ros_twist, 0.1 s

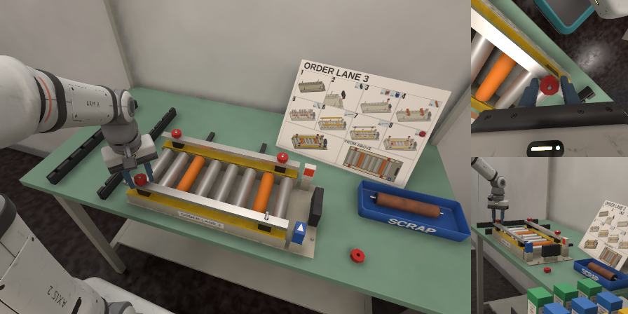R 379 145 104, 0 0 -100, -77 64 0, 39. Base. Camera 68 -235 616, 66 25 -71, 36 -93 1

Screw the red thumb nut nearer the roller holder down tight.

twist: {linear: {x: -0.001, y: 0.000, z: 0.004}, angular: {x: 0.00, y: 0.00, z: 2.10}}
gripper: {position: 0.039}
cmd_vel: {linear: {x: 0.000, y: 0.000}, angular: {z: 0.00}}
